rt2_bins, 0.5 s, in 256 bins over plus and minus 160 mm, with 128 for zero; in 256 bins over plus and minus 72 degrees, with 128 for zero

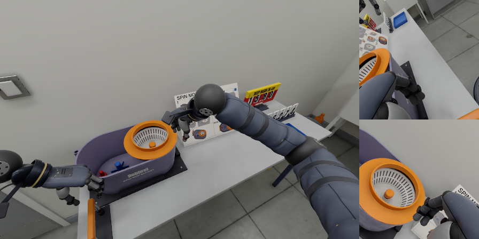R 503 -51 294, 0 0 -100, 91 42 0, 40, tips 15 20 124, 23 74 126, 6 75 125, -10 40 66, -21 39 59. L 354 257 195, -11 -4 -99, -35 94 0, 46, tips 15 -16 125, 24 -78 125, 7 -77 126, -10 -41 66, -21 -39 59. Base. Camera 135 -8 674, 76 -8 -65, -11 -99 0

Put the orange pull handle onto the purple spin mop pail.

0 128 128 128 128 128 128 148 128 128 128 128 128 128 128 128 128 128 128 128 128 128 128 108 134 125 127 129 126 133 128 128 128 128 128 128 128 128 128 128 128 128 128 128 128 128 128 128
